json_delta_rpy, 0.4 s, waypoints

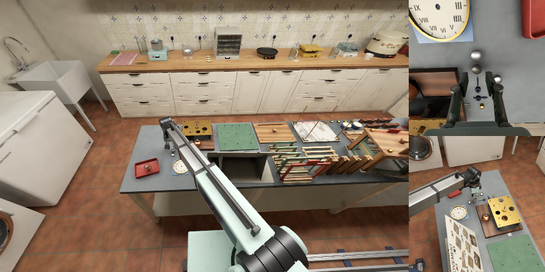R 709 364 58, 0 0 -100, 0 100 0, 37. Base. Head -2 48. Camera 34 167 900, 67 -3 -74, -4 -100 0

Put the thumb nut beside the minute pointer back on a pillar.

{"arm": {"position": {"x": 0.0, "y": 0.0, "z": -36.6}, "rotation": {"roll": 0.0, "pitch": 0.5, "yaw": 0.0}}}
